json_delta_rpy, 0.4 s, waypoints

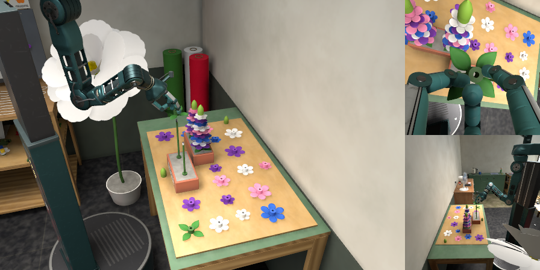R 369 -222 1057, 46 -32 -83, -59 -81 -1, 23, tips 0 -13 140, 21 12 159, 19 -11 99. Base. Camera -255 -1265 1731, 50 67 -55, 80 -60 -1

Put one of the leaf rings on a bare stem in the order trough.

{"arm": {"position": {"x": -4.1, "y": -7.8, "z": -11.3}, "rotation": {"roll": 0.1, "pitch": 0.1, "yaw": -1.8}, "grip": 0.05, "thumb": {"thumb_x": 0.0, "thumb_y": 3.4, "thumb_z": -1.8}, "index": {"index_x": -8.5, "index_y": -5.0, "index_z": -3.0}, "middle": {"middle_x": 0.1, "middle_y": 0.4, "middle_z": 0.0}}, "base": {"forward": -0.2, "left": 0.0, "turn_left": 0.0}}
